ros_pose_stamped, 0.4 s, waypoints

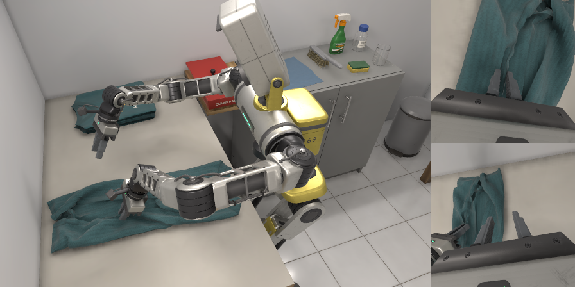R 601 -154 925, 47 27 -84, 29 -95 -14, 41. L 548 45 806, 48 -7 -88, 8 -99 12, 14. Base. Camera 415 777 1748, -18 -71 -68, -97 26 -1
right_pose: {position: {x: 0.6006, y: -0.1535, z: 0.9253}, orientation: {x: -0.952, y: -0.122, z: -0.258, w: 0.106}}
right_gripper: {position: 0.0408}
left_pose: {position: {x: 0.5484, y: 0.0450, z: 0.8057}, orientation: {x: 0.967, y: 0.055, z: 0.244, w: 0.050}}
left_gripper: {position: 0.0136}
base: {forward: 0.0000, left: 0.0000, turn_left: 0.000}

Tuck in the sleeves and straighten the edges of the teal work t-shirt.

right_pose: {position: {x: 0.6008, y: -0.1539, z: 0.9249}, orientation: {x: -0.952, y: -0.122, z: -0.258, w: 0.106}}
left_pose: {position: {x: 0.5491, y: 0.0382, z: 0.8076}, orientation: {x: 0.966, y: 0.057, z: 0.245, w: 0.059}}
left_gripper: {position: 0.0246}
base: {forward: 0.0002, left: 0.0000, turn_left: 0.000}
